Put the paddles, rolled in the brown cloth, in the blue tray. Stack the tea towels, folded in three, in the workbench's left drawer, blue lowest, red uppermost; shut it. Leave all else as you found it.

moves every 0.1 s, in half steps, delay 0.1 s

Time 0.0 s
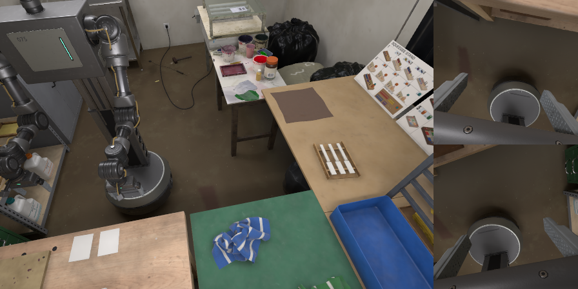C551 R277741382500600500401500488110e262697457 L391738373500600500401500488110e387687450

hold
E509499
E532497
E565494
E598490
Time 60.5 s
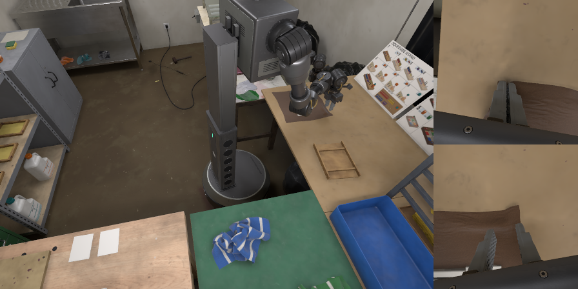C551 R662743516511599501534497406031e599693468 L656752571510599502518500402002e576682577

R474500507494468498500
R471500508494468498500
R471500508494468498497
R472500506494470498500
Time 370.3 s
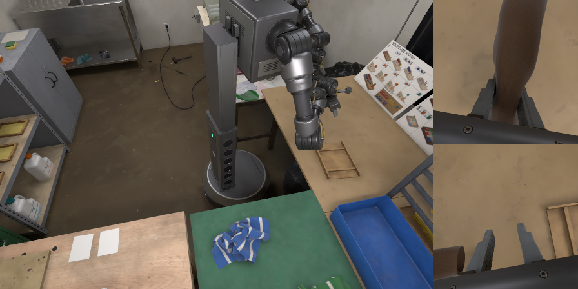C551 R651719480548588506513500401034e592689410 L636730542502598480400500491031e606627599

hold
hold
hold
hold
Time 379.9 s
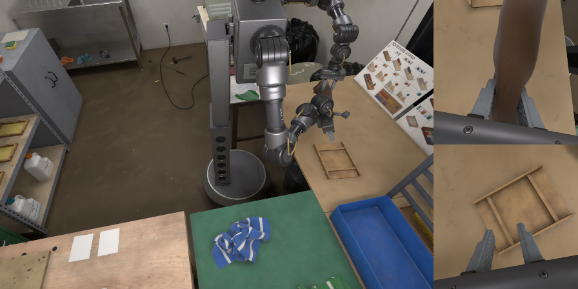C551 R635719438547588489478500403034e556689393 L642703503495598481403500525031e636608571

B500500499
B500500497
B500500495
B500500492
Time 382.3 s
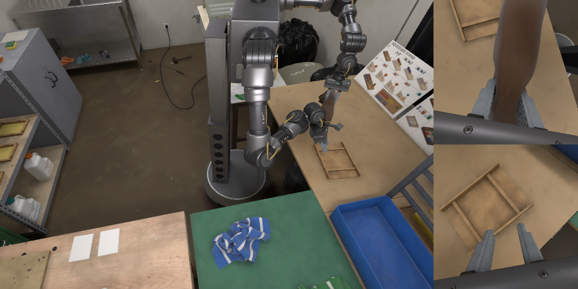C551 R622719420545588481461500408034e536689389 L640703483491598482409500542031e646608551

B500500492
B500500489
B500500488
B500500486
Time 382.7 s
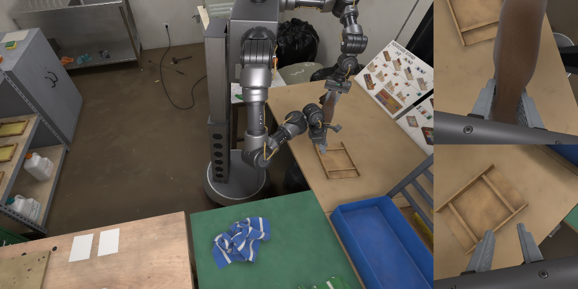C551 R620719418544588480459500409034e534689389 L640703480491598482410500544031e647608548

B500500485
B500500484
B500500483
B500500483
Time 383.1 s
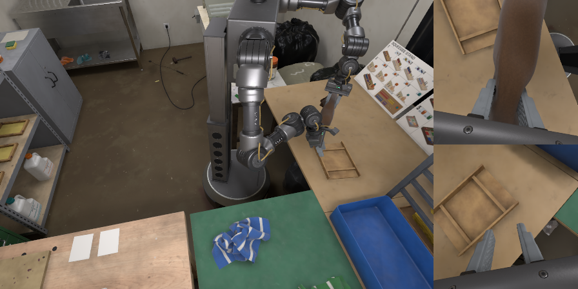C551 R616719413543588478455500411034e529689389 L639703474490598482412500548031e649608542

B500500484
B500500484
B500500484
B500500485
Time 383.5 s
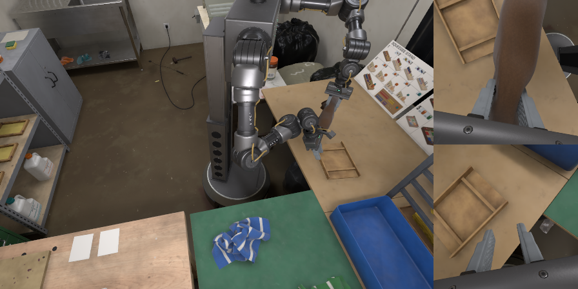C551 R611719409542588476450500413034e523689389 L637703469489598483415500553031e651608536

B500500487
B500500489
B499500491
B499500494
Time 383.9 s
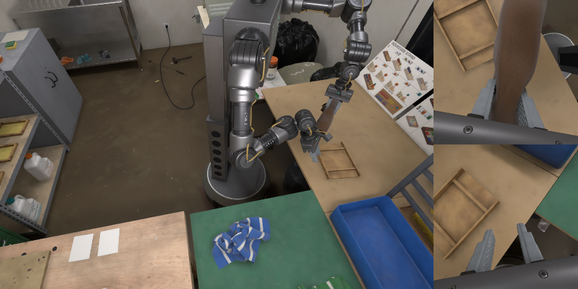C551 R608719406541588475447500415034e518689389 L635703464489598483417500556031e652608531

B500500496
hold
B500500498
B500500497
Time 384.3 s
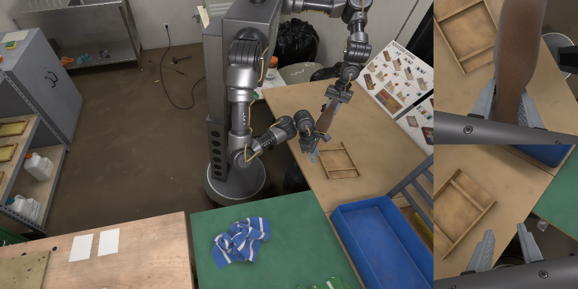C551 R606719405541588474446500416034e516689389 L635703463488598483418500557031e653608529

B500500495
B500500492
B500500490
B500500488
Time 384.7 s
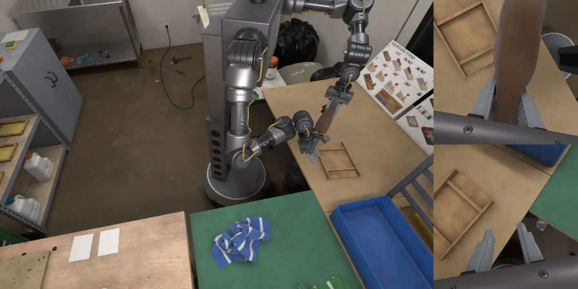C551 R604719403540588473444500417034e514689390 L634703461488598484419500559031e653608526

B500500486
B500500484
B500500484
B500500484
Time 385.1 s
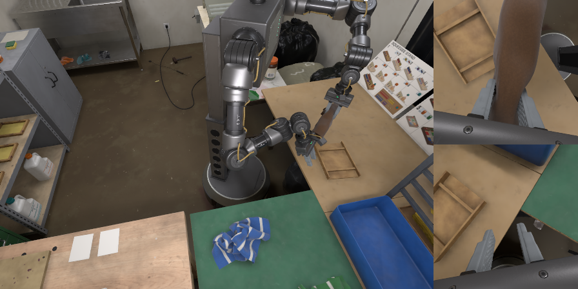C551 R599719400539588471440500420034e509689390 L632703456487598484422500562031e654608521

B500500483
B500500483
B500500484
B500500485
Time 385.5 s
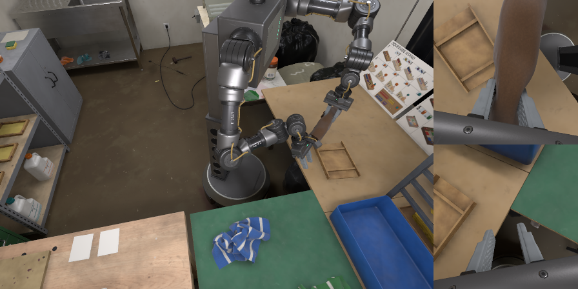C551 R595719396538588470437500422034e504689391 L630703451487598485425500566031e655608516

B500500486
B500500487
B500500489
B500500492
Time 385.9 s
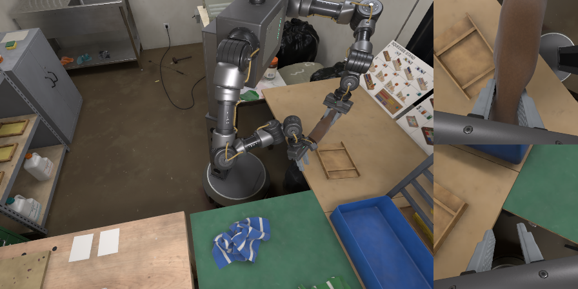C551 R590719394536588468434500425034e500689392 L627703447486598485427500569031e655608510

B500500494
hold
B500500498
B500500498
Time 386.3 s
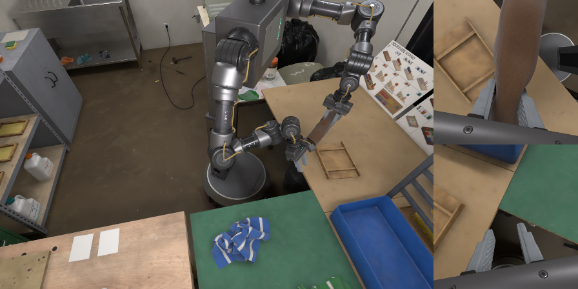C551 R589719393536588468433500426034e497689392 L627703445486598486428500570031e655608507

B500500496
B500500494
B500500491
B500500489
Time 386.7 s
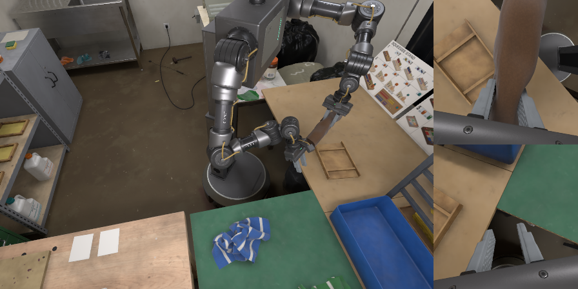C551 R587719392535588467431500427034e495689393 L626703444485598486430500571031e655608505

B500500487
B500500486
B500500485
B500500484
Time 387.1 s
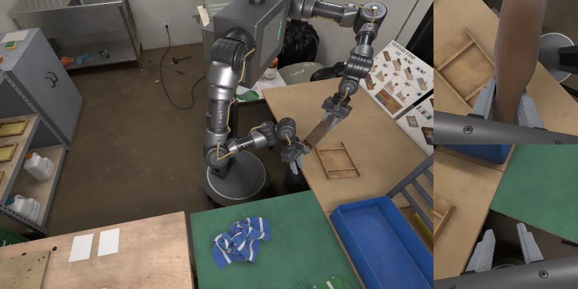C551 R582719389534588466429500430034e492689394 L623703440485598486432500574031e655608501

B500500483
B500500483
B500500484
B500500484
